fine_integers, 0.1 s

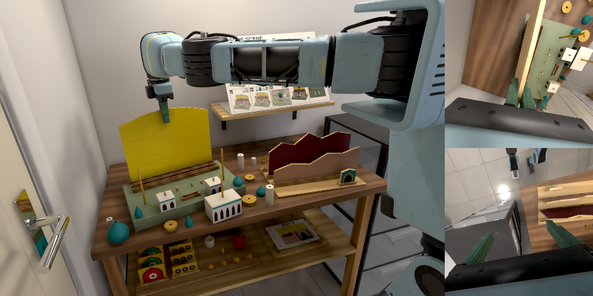R 341 -132 279, 0 0 -100, 0 100 0, 110. L 532 589 245, 0 -2 -100, -98 -18 0, 6. Base. Camera -337 633 513, 88 -23 -41, -28 -96 -5
34088,-13163,27883,12,31416,-13,11000,53210,58922,24537,24024,-20078,213,583,0,0,0

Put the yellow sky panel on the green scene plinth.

34083,-13202,27898,12,31414,-11,11000,53198,59139,24606,24030,-20079,222,41,3,5,-1
